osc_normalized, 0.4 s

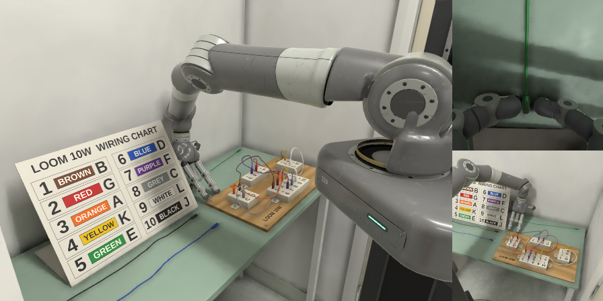R 326 -611 5, 5 16 -99, -65 75 9, 13, tips 0 -19 158, 30 123 158, 0 17 160, -30 122 159. Base. Camera 464 377 562, -27 -88 -38, -96 29 1

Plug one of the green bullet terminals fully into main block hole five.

[0.000, 0.000, 0.000, 0.000, 0.000, 0.000, 0.89, 0.000, 0.025, -0.001, 0.000, -0.004, -0.009, 0.000, -0.024, -0.001, 0.000, 0.000, 0.000, 0.000, 0.000, 0.000]
